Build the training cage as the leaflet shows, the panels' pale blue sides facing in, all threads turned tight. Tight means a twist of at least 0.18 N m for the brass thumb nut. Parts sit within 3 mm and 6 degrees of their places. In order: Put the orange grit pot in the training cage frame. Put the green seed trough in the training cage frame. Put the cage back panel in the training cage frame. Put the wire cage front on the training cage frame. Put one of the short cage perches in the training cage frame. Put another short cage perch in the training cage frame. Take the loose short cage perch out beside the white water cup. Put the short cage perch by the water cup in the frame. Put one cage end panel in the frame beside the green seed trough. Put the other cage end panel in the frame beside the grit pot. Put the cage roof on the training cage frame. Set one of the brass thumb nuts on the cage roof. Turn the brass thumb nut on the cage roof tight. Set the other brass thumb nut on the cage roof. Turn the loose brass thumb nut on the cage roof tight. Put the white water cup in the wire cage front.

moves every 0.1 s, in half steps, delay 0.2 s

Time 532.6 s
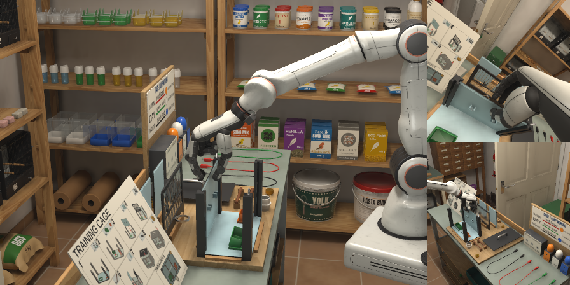C519 R495664676495600501402495518021t521545676i534587678m509588678r486558589l469557581e629569665

R410482516
R403514517r500499502l500499501
R417534514l501499501
R442536511499498502500t500499500r500499501
R472520506
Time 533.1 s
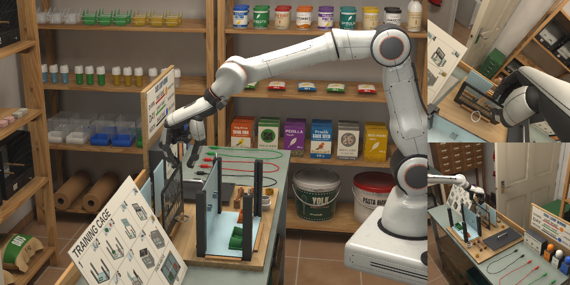C519 R474659679496600501402496517022t521545676i534588678m509588678r486558593l469556584e614572667

hold
hold
hold
R504512501501502503500
R504524501t500502500i500498500m500497500
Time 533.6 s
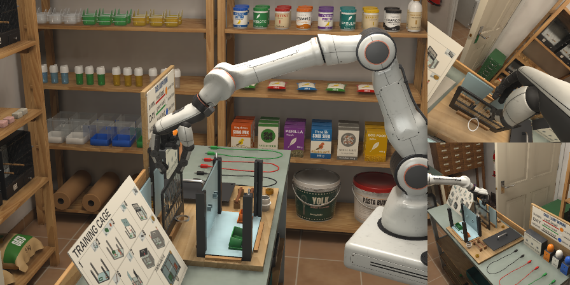C519 R468662680495600500401495517023t521544676i534588678m509588678r486557593l470555585e605575668

R504528500499500502500t500505500i500496500m500495500
R504522500i500496500
R504512501t500501500i499500500m500499500
Rt501507498i499497499m500496498r500500499l500500499
Rt500501500i500499500m501500500r500500501l500500501
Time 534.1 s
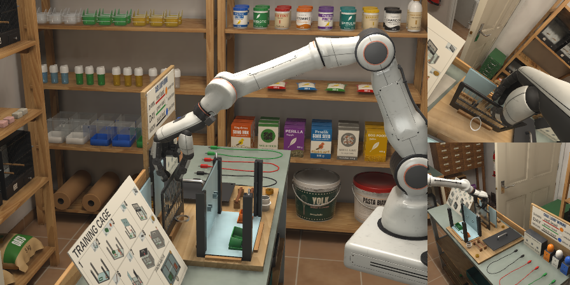C519 R469669680495600500402495517015t521548676i534584678m509584678r486557593l470555585e604575668

Rt500505499i500498499m500498499r500500499l500500499
R504498501t499498501i500500501m500500501r500500501l500500501
Rt500502501i500497501m500496501
Rt500502501
Rt500504500i500494500m500495500l501500500
Rt500505500i500494500m500494500
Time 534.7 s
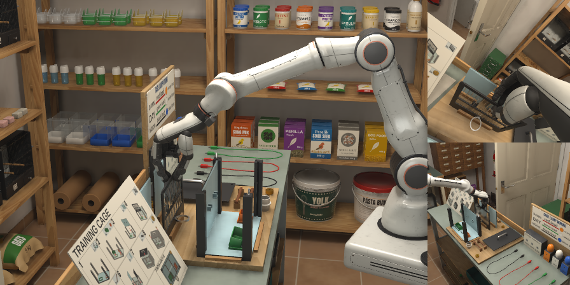C519 R468669680494600500402494517010t521551676i533583678m509581678r486557594l469555585e604575668

Rt499500500i500494500m500499500
Rt501512496i499495498m499495497r500500498l500500498
Rt503527489i497489494m499488493r500500496l500500496
Rt505540481i496483491m499482490r500500496l501500496
Ri496482492r500500496l501501496
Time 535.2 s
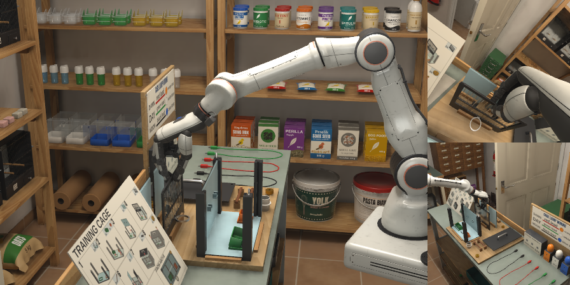C519 R469669680494600500402494517001t521554677i534576679m509577678r486557594l470555585e604575668

Ri496481492m497481490r500500496l501501496
Rr500501496
Rt504537483r500501496l500501497
Rr500501496l500501497
R504494501
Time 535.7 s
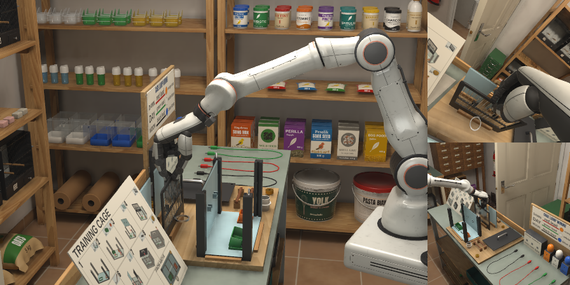C519 R468669680494600500402494517000t522557676i534576678m510576678r486557586l470556578e604575668

R504484501r499501497l500501497
R502468501
R502440501r500502498l500501498
R504416500
R506398500r500502498l500501499
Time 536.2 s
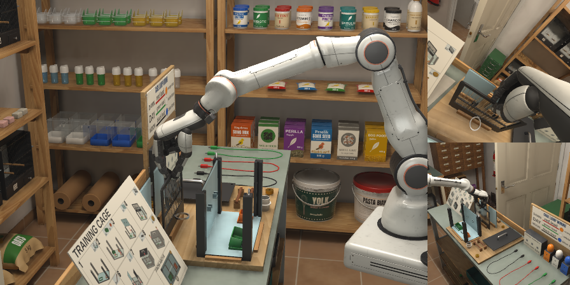C519 R468666680494600500402494517000t522557676i534576678m509576678r486558581l469558574e605575668

R506390500
R513390499
R523390496
R539396494
R555404492500500500500
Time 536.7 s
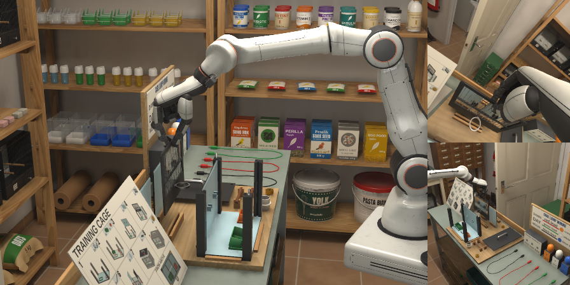C519 R469639680494600500402494517000t522557676i534576678m509576678r486560579l469559572e610573668

R573420490
R587436487500500500500
R601456484
R609472481500500500500
R611486480
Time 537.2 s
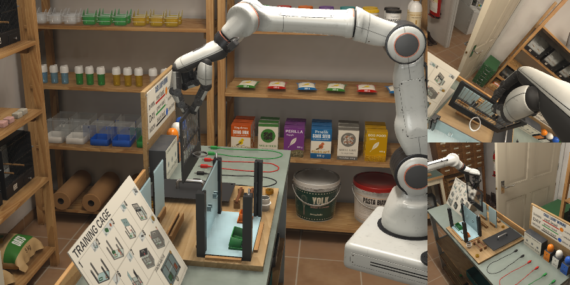C519 R485616677493600501402493517000t522557676i534576678m509576678r486560579l469559572e625570666

R611494482
R611502482
R605510484501500498500
R582520488
R555530492
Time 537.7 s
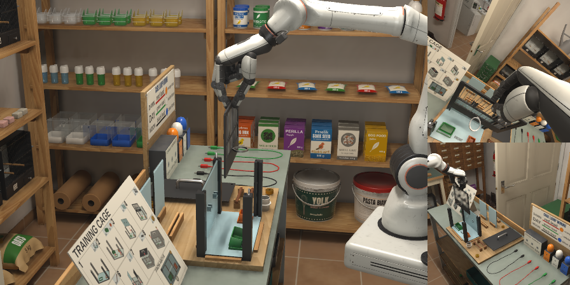C519 R514612672491600501402491518000t522557676i534576678m509576678r486560579l469559572e655571663

R526528495
R507518499
R499508502
hold
hold
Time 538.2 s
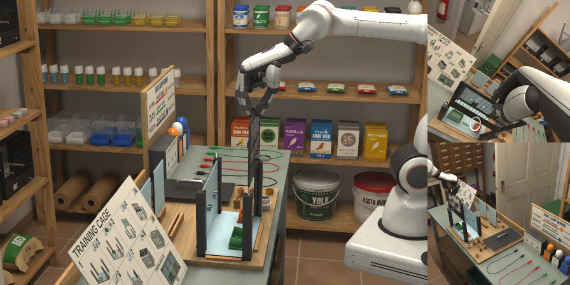C519 R527618670491600501402491518000t522557676i534576678m509576678r486560579l469559572e668574662

hold
hold
hold
R499500502
hold
hold
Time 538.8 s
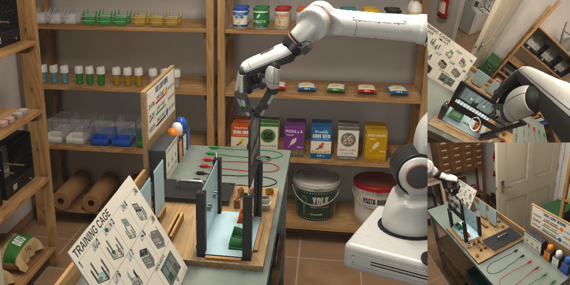C519 R527618670492600501402492518000t522557676i534576678m509576678r486560579l469559572e667574662

R502500501
hold
hold
R500500500
R499504502
R499506502
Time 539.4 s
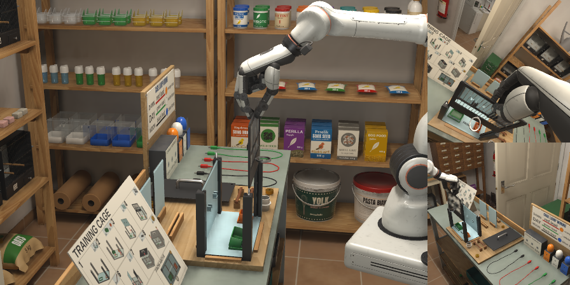C519 R527619670492600501402492518000t522557676i534576678m509576678r486560579l469559572e667574662

R499506502
R500506500
R502508501502500501500
R502508501
R501508503
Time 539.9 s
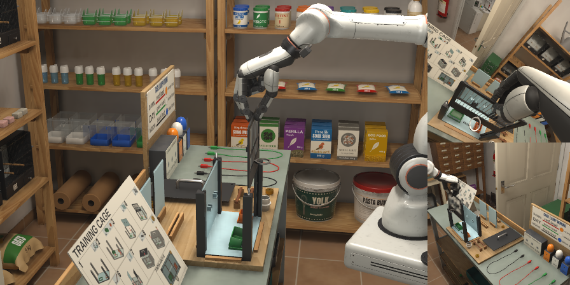C519 R526620670492600501402492518000t522557676i534576678m509576678r486560579l469559572e667574662

hold
hold
Rt506537483m498480489r499501500
hold
R502500501
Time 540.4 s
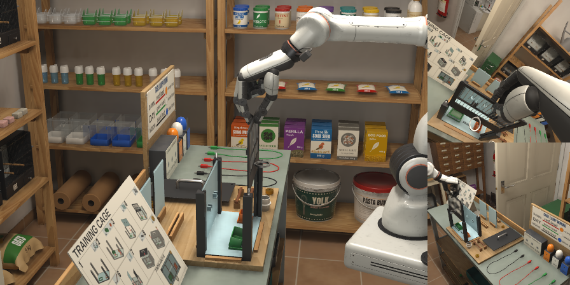C519 R526622670492600502402492518000t522557676i534576678m509576678r486560579l469559572e667574663

R504508500499500502500
R504518500
R504538501501500503500
R502560501
R502572501
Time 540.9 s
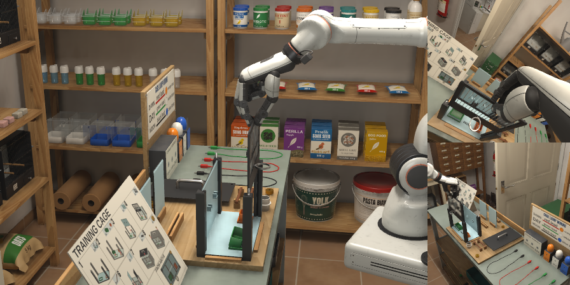C519 R527624670491600502402491517000t522557676i534576678m509576678r485561580l469559572e669575663

R502576501
R502578501
R502580501
R502580501
R502576501
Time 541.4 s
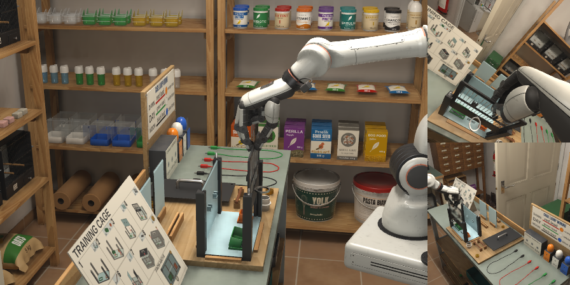C519 R527644670491600502402490517000t522557676i534576678m509576678r485561580l469559572e669575663

R502566501
R502554501
R501536503
R501520503
R502508501
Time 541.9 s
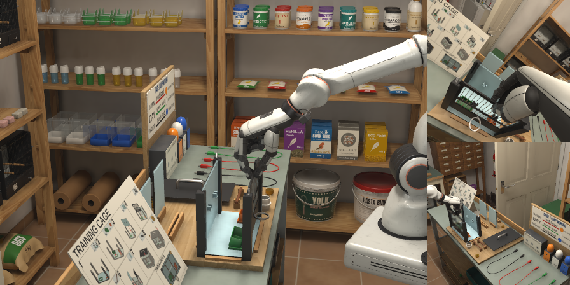C519 R527664670491600502402490518000t522557676i534576678m509576678r485561580l469559572e666574663

hold
Ri494480491
hold
Rt504528488i497485494m498485492
R501502503t502510497i500495498m500495498
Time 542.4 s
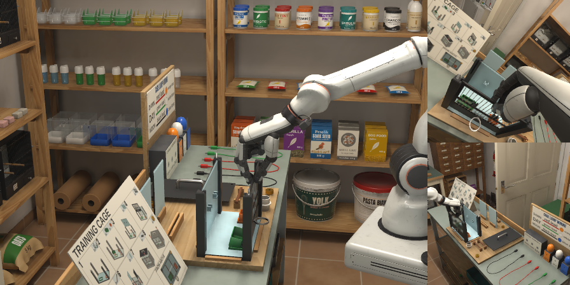C519 R527666670490599502402490518000t522557676i533576678m509576678r485561580l469559572e665573663

Rt501499500i501500500m501500500
Ri501501500m501501500
Rt500499500i501502500m500502500
Rt500499500i500502500m500502500
Rt500495500i500506500m500506500r500499502l500499502
Rt500490500i500509500m499509500r500500505
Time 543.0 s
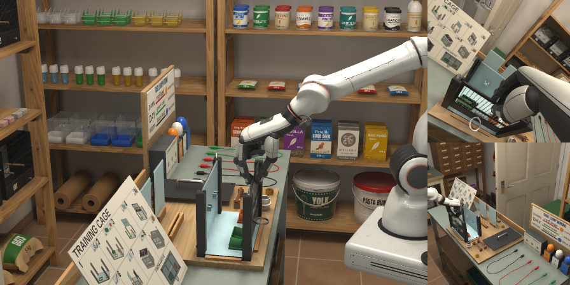C519 R527666670490600502402490518004t522554676i534579678m510579678r485561580l469559572e665573663

Rt500493500i500507500r500499506l501497507
Rr501495506l502496506
R500496500r500496506l501498507
R502474501r500499507l501500505
R501446503500502500500t500498500i500502500m500501499
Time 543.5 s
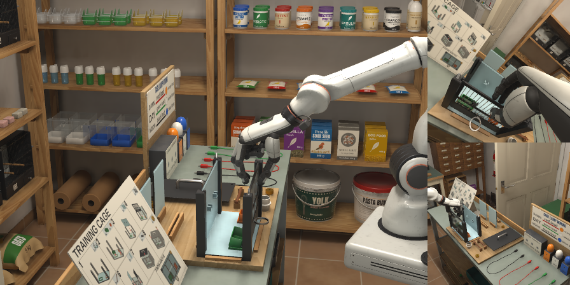C519 R527666670490600502402490518021t522546676i534587678m509588678r486557588l469555579e665573663

R502422512501514498500l501500502
R500410522500530496500m500501500
R500432532500546496500
R500468543500558494500
R500496549500564494500
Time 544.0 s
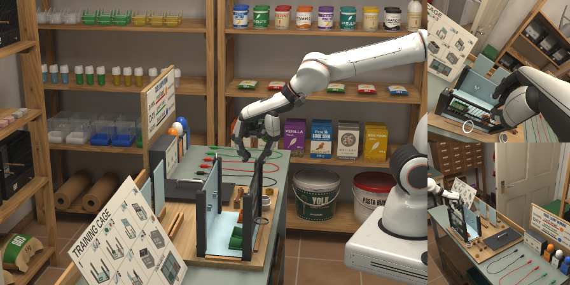C519 R527649673492600503406491533024t521544676i534589678m509589678r486557593l470555584e668574664

R498510549500566494500
R500516548500566494500
R500518549499566493500
R500518549499564493500
R502520550499566493500
